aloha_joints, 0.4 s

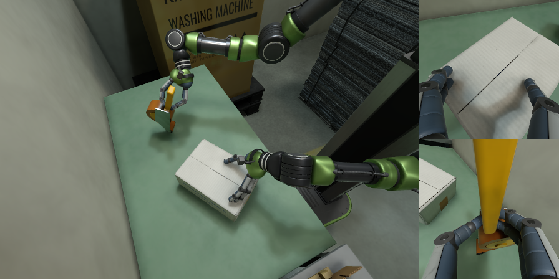R joints 30 33 63 44 -110 -15, 689 -367 1017, 70 48 -53, 71 -52 47, 16, tips 0 -17 144, 12 16 146, -12 15 146. L joints -24 1 94 39 -56 72, 572 -34 922, 67 -13 -73, -24 -97 -5, 126, tips 0 72 145, 12 -71 147, -12 -71 146. Torso joints 729. Base. Camera 700 182 1553, -16 -53 -84, -93 36 -5
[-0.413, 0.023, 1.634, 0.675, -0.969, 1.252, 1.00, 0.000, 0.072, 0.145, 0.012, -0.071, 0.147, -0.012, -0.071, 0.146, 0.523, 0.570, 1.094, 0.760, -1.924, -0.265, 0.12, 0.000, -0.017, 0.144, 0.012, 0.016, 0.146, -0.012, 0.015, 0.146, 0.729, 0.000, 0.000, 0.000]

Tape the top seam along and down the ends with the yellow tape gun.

[-0.412, 0.026, 1.611, 0.672, -0.970, 1.244, 0.88, 0.000, 0.066, 0.148, 0.012, -0.071, 0.146, -0.012, -0.059, 0.150, 0.443, 0.558, 1.072, 1.113, -1.826, 0.157, 0.01, 0.000, 0.007, 0.133, 0.012, -0.007, 0.135, -0.012, -0.006, 0.137, 0.729, 0.000, 0.000, 0.000]
